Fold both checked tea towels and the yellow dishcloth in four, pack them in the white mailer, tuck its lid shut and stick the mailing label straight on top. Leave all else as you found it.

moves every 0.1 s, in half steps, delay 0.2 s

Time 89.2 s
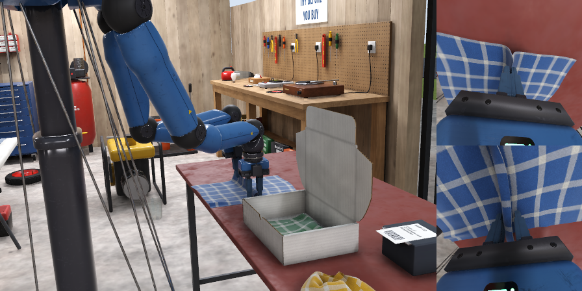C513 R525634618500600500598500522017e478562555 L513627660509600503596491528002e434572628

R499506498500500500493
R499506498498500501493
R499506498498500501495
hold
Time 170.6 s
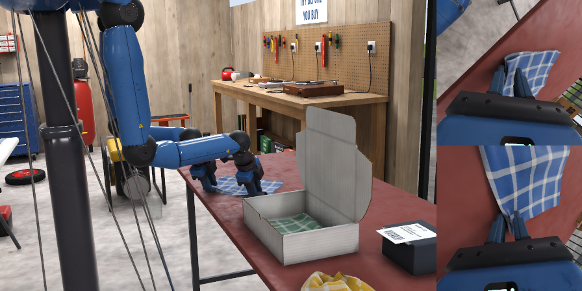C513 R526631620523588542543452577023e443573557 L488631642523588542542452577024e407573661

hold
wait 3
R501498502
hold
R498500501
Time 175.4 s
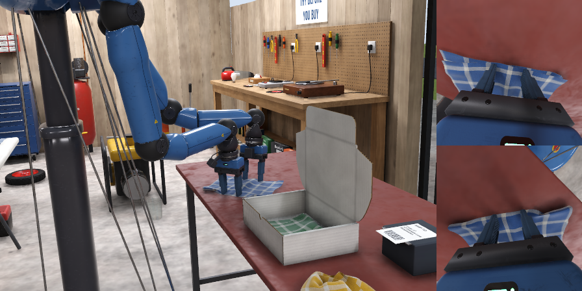C513 R505634630504600507412500548047e450572566 L526633667494599488588500452054e451563664

hold
R499504498500500500490 L497508500498500501490
R499504498500500500490 L497508500498500501490
R500504500498500501490 L497508500500500500490
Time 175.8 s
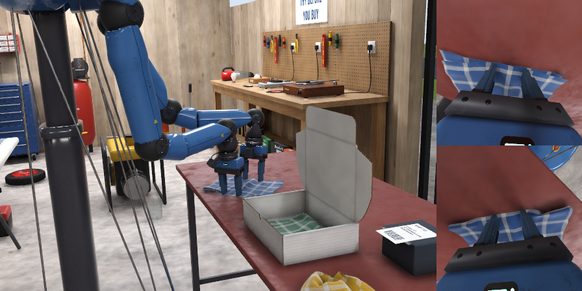C513 R505634630504600507412500548047e450572566 L526633667494599488588500452054e451563664

L497508500500500500490
R500504500500500500490 L497508500498500501490
R499504498500500500490 L497508500498500501490
R499504498500500500490 L499508498498500501490
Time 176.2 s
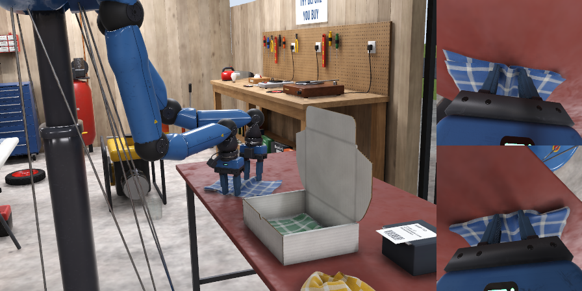C513 R505634630504600507412500548034e450572566 L526633667494599488588500452035e451563664

hold
hold
hold
R502504499498500501490 L497508500500500500490
R502504499498500501490 L497508500500500500490
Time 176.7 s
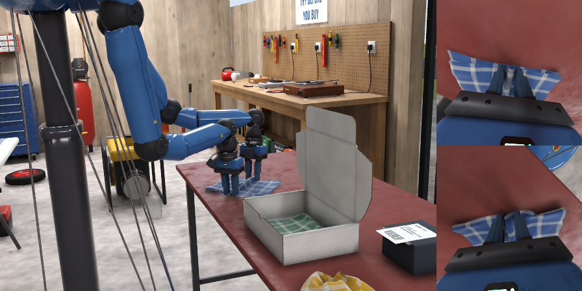C513 R505634630504600508412500548024e450572566 L526633667494599488588500452025e451563664

R500504500498500501492 L499508498498500501492
R500504500500500500493 L499508498498500501492
R500504500500500500495 L497508500498500501492
R500504500500500500495 L497508500498500501494
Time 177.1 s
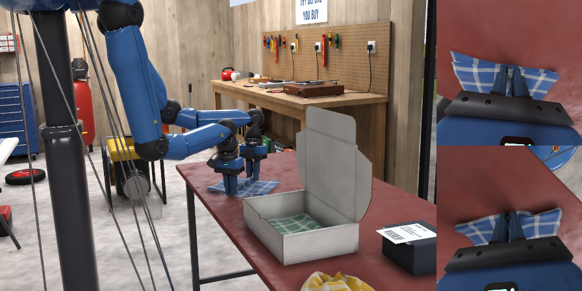C513 R505634630504600507412500548010e450572566 L526633667494599488588500452016e451563664

R500504500498500501495 L499508498501500502494
L499508498501500502495
L499508498498500501500
hold
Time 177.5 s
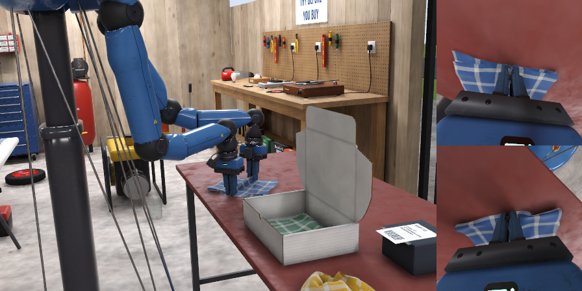C513 R505634630504600507412500548009e450572567 L526633667494599489588500452011e451563664

hold
hold
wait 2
R500476500 L499480498500500500500
R501446502499502498500 L497448497500500497500
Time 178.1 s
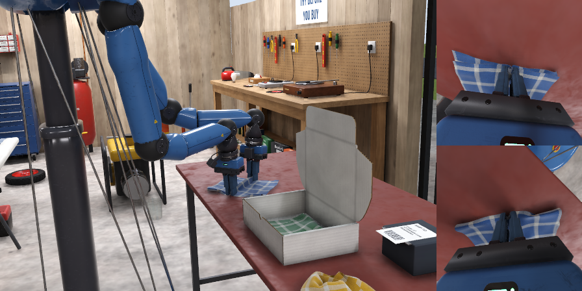C513 R505634630504600507412500548009e450572567 L526633667493599488588500452011e451563664

R501422502497502497500 L499422498505500493500
R500416500497500497500 L496418498506500492500
R499444498 L497446497503500495500
R500482500499500498500 L499480498502500499500
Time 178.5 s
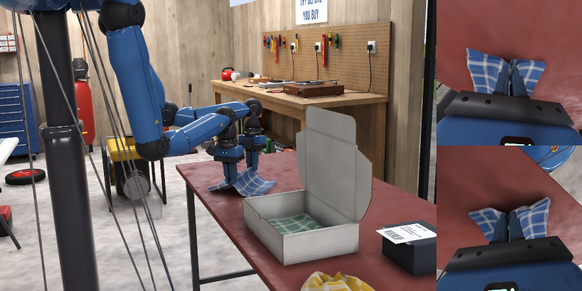C513 R506619630506600506413502549009e450572567 L525619667498600491588497452010e447565663

hold
hold
hold
hold
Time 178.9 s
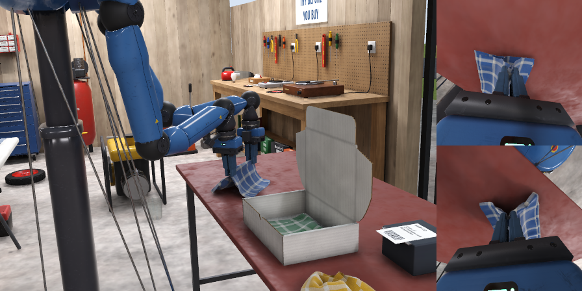C513 R506617630507600505413503548009e450572567 L525617666499600492588497452010e447565663

hold
L497498500
hold
hold
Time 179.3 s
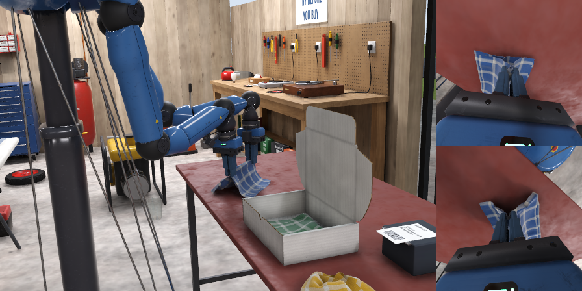C513 R505616630507600505413503549009e451572567 L525616666499600492588497452010e447565663

hold
L488510492497500503500
L477522485494500508500
L475526482492500509500
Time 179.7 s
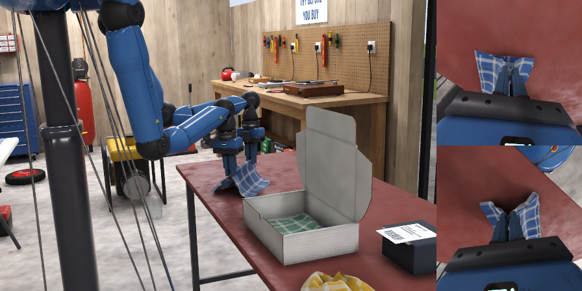C513 R506617630507600505413503549009e450572567 L524617666498600491588497452010e446566663

L479522484492500506540
L487512490495500504540
L495504497498500501540
L499500498500500500540
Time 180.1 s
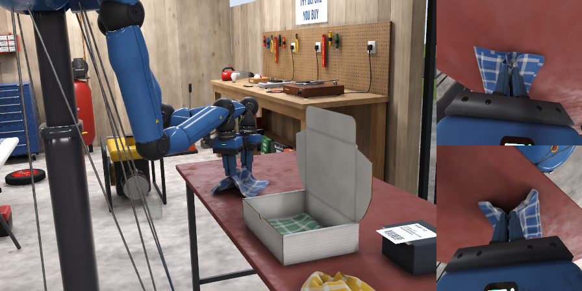C513 R506617630507600505413503549009e450572567 L520622663493599486588500452010e444566662

L500500500500500500539
hold
hold
hold
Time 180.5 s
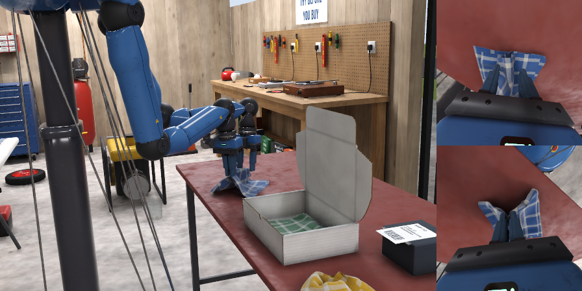C513 R506617630507600505413503549009e450572567 L520622663492599486588500452050e444566662

L501498502500500500505
L506496513504500499500
L515492527507500496503
L518492534509500495500
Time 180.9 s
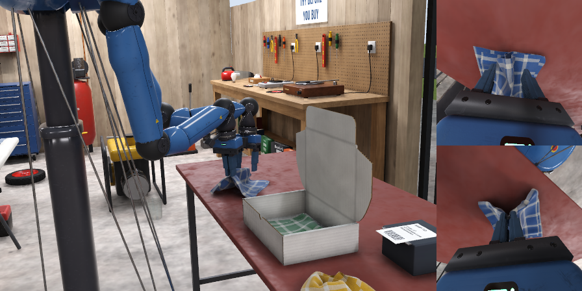C513 R506617630507600505413503549009e450572567 L520622663493599486588500452055e445566662

L517492533509500495500
L511494519
hold
L500500500502500499500
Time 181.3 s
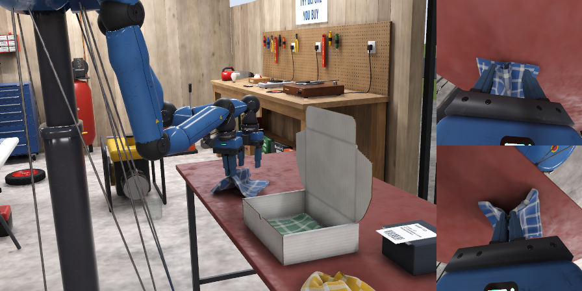C513 R506617630507600505413503549009e450572567 L524620670496600493588500452058e447565664

hold
L499502498498500501500
L496510501482500510500
L494518505466500518500
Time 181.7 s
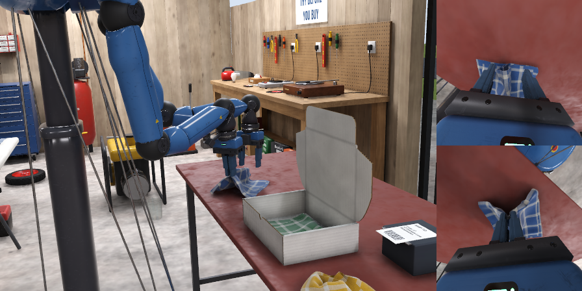C513 R506617630507600505413503549009e450572567 L524620670496600493588500452058e447565664

L495518507460500523500
L497518505461500522500
L496518501469500516500
L493518495478500511500
